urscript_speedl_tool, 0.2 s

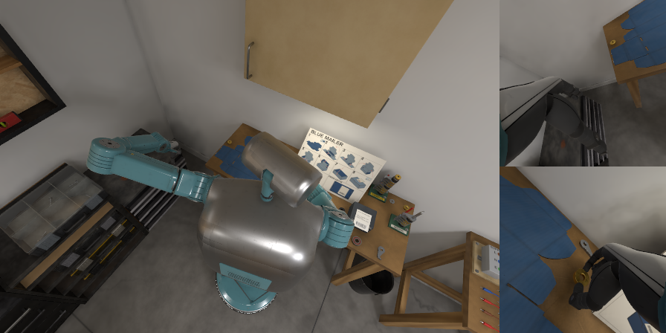R 261 1129 811, -2 100 1, 50 0 87, 16, tips 17 25 107, 18 67 107, 7 44 64. L -351 957 700, -1 98 -17, -4 -17 -98, 96, tips 15 12 123, 21 -106 124, 4 -106 125. Base. Camera 1149, 3 82 57, 100 -4 0

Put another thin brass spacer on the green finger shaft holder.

speedl(in_tool([-0.035, -0.158, -0.123, -0.02, 0.01, 0.56]), a=5) # right
rq_move(252) # right
set_thumb([0.000, 0.000, 0.000]) # right
set_index([0.000, 0.000, 0.000]) # right
set_middle([0.000, 0.000, 0.000]) # right
speedl(in_tool([0.000, 0.000, 0.000, 0.00, 0.00, 0.00]), a=5) # left
rq_move(0) # left
set_thumb([0.000, 0.000, 0.000]) # left
set_index([0.000, 0.000, 0.000]) # left
set_middle([0.000, 0.000, 0.000]) # left
set_base([0.000, 0.000, 0.00])
